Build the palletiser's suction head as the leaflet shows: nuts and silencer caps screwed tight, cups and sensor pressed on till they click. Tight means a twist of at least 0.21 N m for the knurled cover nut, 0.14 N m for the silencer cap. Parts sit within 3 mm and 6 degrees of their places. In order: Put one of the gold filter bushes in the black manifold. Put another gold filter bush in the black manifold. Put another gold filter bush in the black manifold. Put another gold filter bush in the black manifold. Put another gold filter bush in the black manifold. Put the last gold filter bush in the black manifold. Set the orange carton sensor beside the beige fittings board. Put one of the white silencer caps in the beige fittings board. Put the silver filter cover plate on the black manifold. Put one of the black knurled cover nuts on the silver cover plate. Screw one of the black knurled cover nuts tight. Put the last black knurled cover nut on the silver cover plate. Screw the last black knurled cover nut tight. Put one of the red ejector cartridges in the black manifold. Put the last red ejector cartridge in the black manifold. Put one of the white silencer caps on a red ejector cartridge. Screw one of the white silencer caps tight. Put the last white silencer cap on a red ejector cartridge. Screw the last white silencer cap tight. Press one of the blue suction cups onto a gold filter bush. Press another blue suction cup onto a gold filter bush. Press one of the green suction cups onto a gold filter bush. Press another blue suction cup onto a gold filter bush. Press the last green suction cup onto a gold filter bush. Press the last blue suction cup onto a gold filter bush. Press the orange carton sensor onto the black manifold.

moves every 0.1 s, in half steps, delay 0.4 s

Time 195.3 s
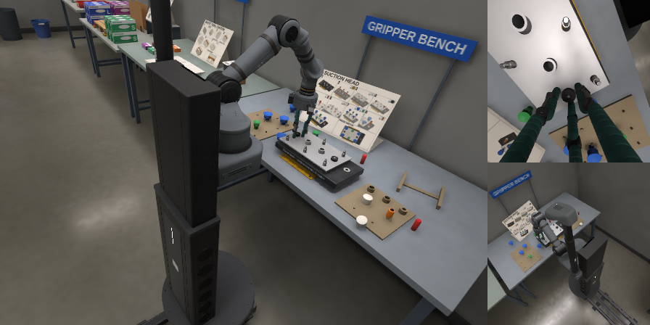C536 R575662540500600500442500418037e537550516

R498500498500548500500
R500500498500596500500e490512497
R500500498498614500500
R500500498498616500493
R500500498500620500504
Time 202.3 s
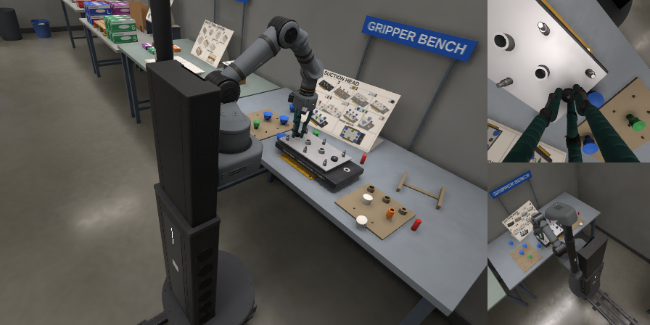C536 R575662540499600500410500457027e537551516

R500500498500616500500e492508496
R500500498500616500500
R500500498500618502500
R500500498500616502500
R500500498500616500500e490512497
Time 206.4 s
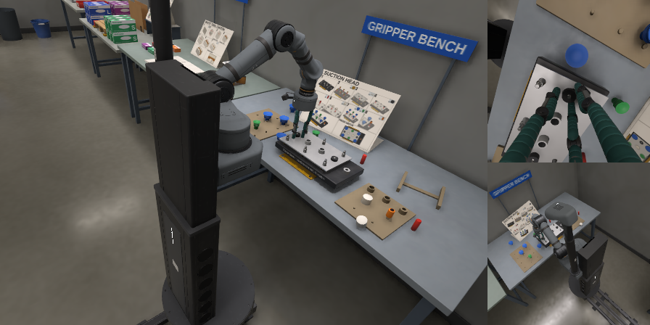C536 R575662540500600500462500592037e534554516

R500500500500384500500
R500500500500386500500
R500500500500386500500e506498502
R500500500500386500500
R500500498500392500481
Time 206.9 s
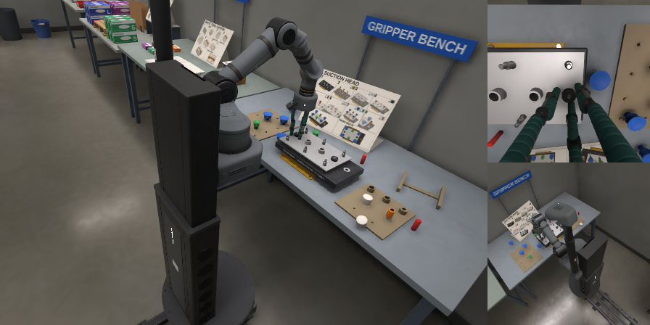C536 R575662540500600500400500507037e536552516

R500502500500434500500
R500500500498486500500
R498500502500546500500
R500500500500592500500
R500500498500610502500e490512495
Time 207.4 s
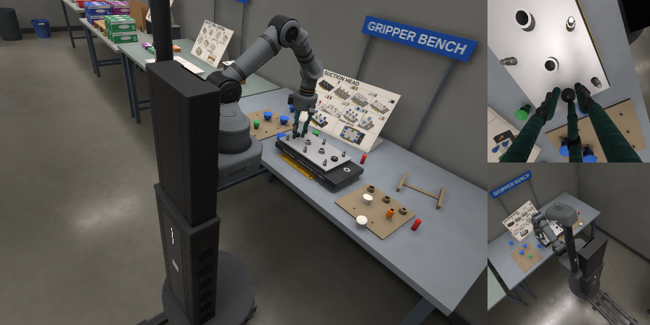C536 R575662540500600500446500416037e538550516

R500500498500614502500
R500500498500616500500
R500500498500614500500
R500500498500614500500
R500500498500614500500
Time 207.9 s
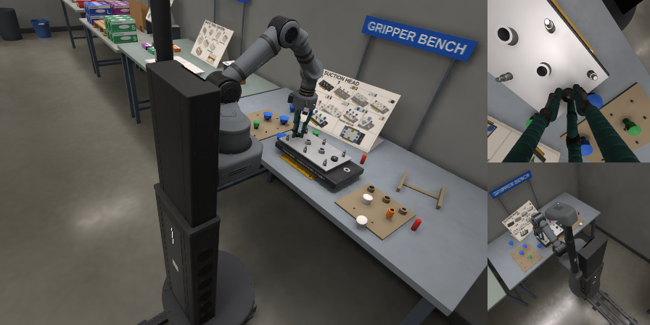C536 R575663541500600500414500449027e537552516

R500500498500614500500
R500500498500614500500e494510498
R498500498500614502500
R498500498500614500500
R498500498500614500500
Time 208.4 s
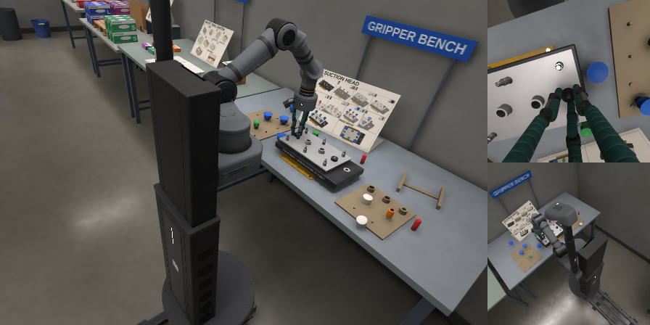C536 R575663541500600500415500553027e535553516

R498500498500614500500e494512498
R498500498500614500500
R498500498500616500500
R498500498500614500500
R498500498500606500500
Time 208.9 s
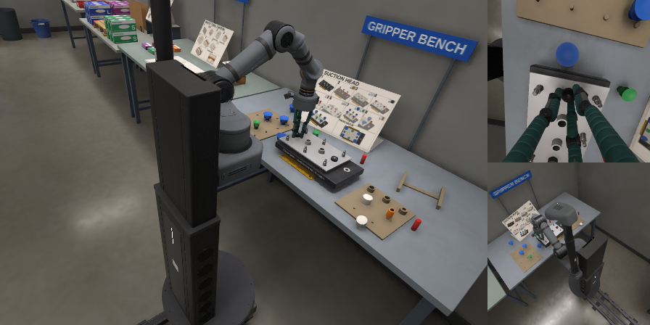C536 R575663541501600500508500600027e534555516

R498500500500568500500
hold
hold
hold
R498500500500502500516
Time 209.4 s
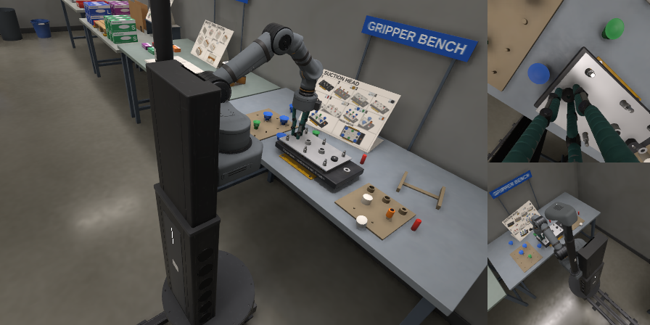C536 R575663540501600500591500542027e533557515

hold
hold
hold
hold
hold
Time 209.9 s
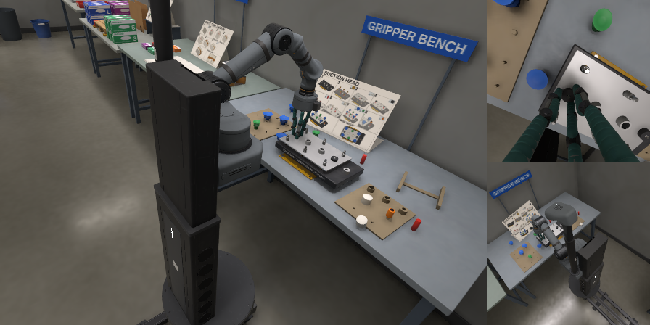C536 R575663540501600500594500533029e533557515

R502492500
R502474500e492490494
R508454498500500500496e494484492
R520442495
R544452490
